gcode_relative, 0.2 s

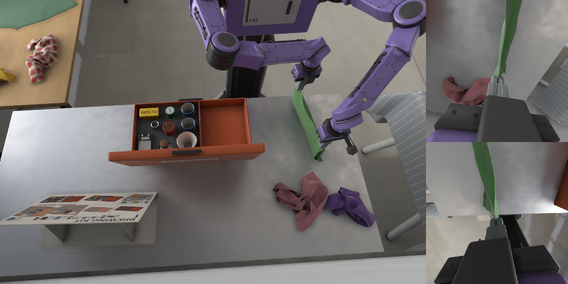R 307 129 133, 0 0 -100, 15 -99 0, 3. L 564 168 133, 0 -1 -100, -15 99 -1, 2. Base. Camera 958 -258 1111, -40 2 -92, 7 100 -1

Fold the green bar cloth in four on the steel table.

T1 G91 G1 X-2.7 Y15.6 Z16.3 A0.0 B0.0 C0.0 S0.0
T2 G91 G1 X-1.7 Y16.5 Z16.1 A0.0 B0.0 C0.0 S0.0
